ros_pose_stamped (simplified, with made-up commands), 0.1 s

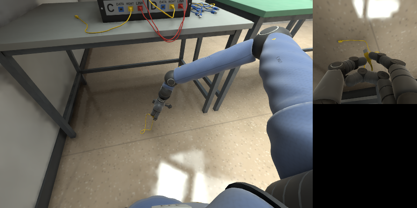R 751 -154 238, 13 28 -95, -89 46 2, 0, tips 0 -6 169, 15 19 177, -15 -25 119. Base. Head -14 46. Camera 133 -23 1021, 67 -16 -73, -24 -97 0
pose: {position: {x: 0.7512, y: -0.1535, z: 0.2376}, orientation: {x: -0.512, y: 0.845, z: 0.086, w: 0.127}}
gripper: {position: 0.0000}
thumb: {thumb_x: 0.0000, thumb_y: -0.0059, thumb_z: 0.1693}
index: {index_x: 0.0152, index_y: 0.0192, index_z: 0.1767}
middle: {middle_x: -0.0152, middle_y: -0.0251, middle_z: 0.1187}
base: {forward: 0.0000, left: 0.0000, turn_left: 0.000}
head: {pan: -0.240, tilt: 0.806}

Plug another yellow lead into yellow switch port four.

pose: {position: {x: 0.7417, y: -0.1566, z: 0.2466}, orientation: {x: -0.596, y: 0.788, z: 0.051, w: 0.144}}
thumb: {thumb_x: 0.0000, thumb_y: 0.0089, thumb_z: 0.1596}
index: {index_x: 0.0152, index_y: 0.0000, index_z: 0.1696}
middle: {middle_x: -0.0152, middle_y: -0.0252, middle_z: 0.1187}
head: {pan: -0.238, tilt: 0.806}
